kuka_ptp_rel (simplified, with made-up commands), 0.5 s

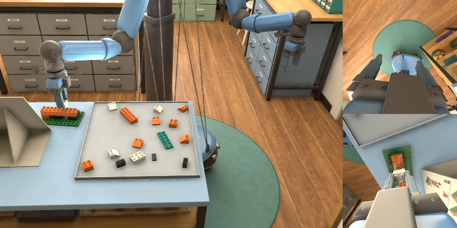R joints 89 20 87 0 -107 -132, 90 -688 945, 0 0 -100, 69 -73 0, 30. L joints 0 21 92 0 -113 0, 551 217 984, 0 0 -100, 0 -100 0, 94. Torso joints 771. Base. Camera 1158 -1092 1698, -58 55 -60, 67 74 2

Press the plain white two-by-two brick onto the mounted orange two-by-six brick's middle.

R: PTP_REL {A1 -0.04, A2 -0.17, A3 -0.50, A4 -0.11, A5 0.79, A6 0.10}
R: GRIP(20.5)
L: PTP_REL {A1 -0.06, A2 -0.02, A3 0.08, A4 -0.03, A5 -0.04, A6 0.05}
